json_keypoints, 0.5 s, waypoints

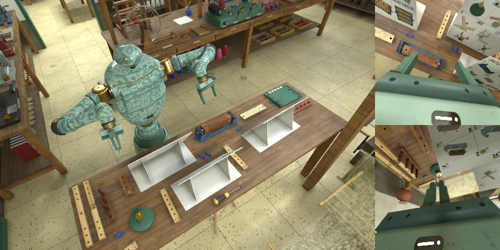R 460 -317 349, 45 -10 -89, 22 98 0, 10. L 463 311 355, 46 6 -88, 15 -99 1, 92. Base. Camera 1272 -359 1279, -57 34 -74, 57 82 -6
{"right": {"points": [405.9, -304.5, 455.4, 456.5, -331.1, 348.8, 463.1, -301.9, 348.8]}, "left": {"points": [407.2, 304.1, 461.4, 470.9, 256.0, 355.7, 454.4, 366.7, 354.6]}, "base": [0.0, 0.0, 0.000]}

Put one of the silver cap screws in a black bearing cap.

{"right": {"points": [405.4, -303.6, 455.7, 456.4, -328.7, 349.2, 462.3, -302.8, 349.2]}, "left": {"points": [406.6, 305.2, 461.3, 470.3, 256.9, 355.7, 453.9, 367.6, 354.5]}, "base": [-27.7, 1.6, 0.256]}
